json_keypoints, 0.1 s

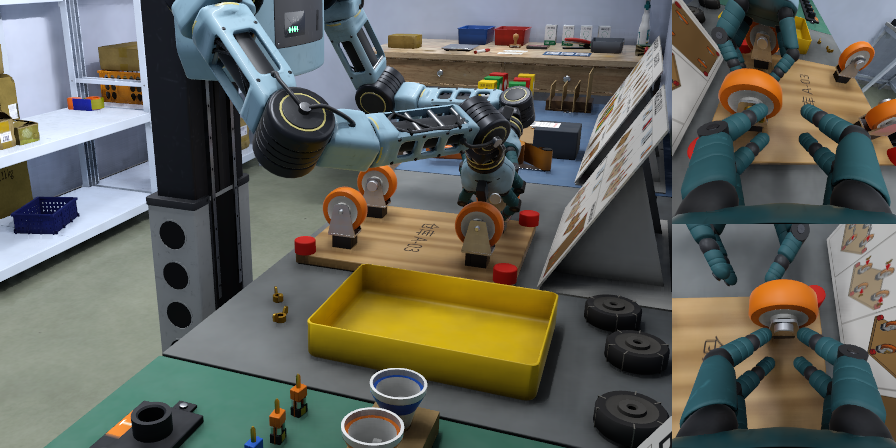R 462 38 921, 1 64 -77, 100 -1 1, 25, tips 19 -20 131, 19 21 131, -19 19 131, -19 -18 131. L 424 129 934, -13 -86 -49, -98 2 21, 33, tips 18 25 131, 19 -24 132, -19 -25 131, -19 25 131. Base. Camera 657 -1171 1316, -35 87 -34, 93 37 -1
{"right": {"points": [459.9, -39.1, 1013.1, 439.0, 38.4, 921.1, 484.3, 37.9, 921.5], "thumb": [18.5, -20.1, 131.2], "index": [18.6, 21.4, 131.2], "middle": [-18.6, 18.7, 130.8], "ring": [-18.6, -18.3, 131.0]}, "left": {"points": [439.1, 232.4, 992.4, 398.2, 129.2, 939.7, 450.1, 128.1, 928.3], "thumb": [18.3, 24.8, 130.8], "index": [18.6, -24.5, 131.7], "middle": [-18.6, -24.7, 130.9], "ring": [-18.6, 25.3, 131.1]}, "base": [0.0, 0.0, 0.000]}

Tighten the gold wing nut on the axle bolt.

{"right": {"points": [459.5, -38.5, 1013.5, 440.1, 39.1, 921.5, 482.6, 38.6, 921.9], "thumb": [18.5, -19.1, 131.2], "index": [18.6, 19.0, 131.0], "middle": [-18.6, 19.0, 130.8], "ring": [-18.6, -19.3, 130.6]}, "left": {"points": [439.2, 232.2, 992.4, 398.1, 129.0, 939.7, 450.2, 128.0, 928.3], "thumb": [18.3, 24.4, 130.8], "index": [18.6, -24.7, 130.7], "middle": [-18.6, -24.7, 130.6], "ring": [-18.6, 25.7, 131.4]}, "base": [0.1, -0.1, 0.000]}
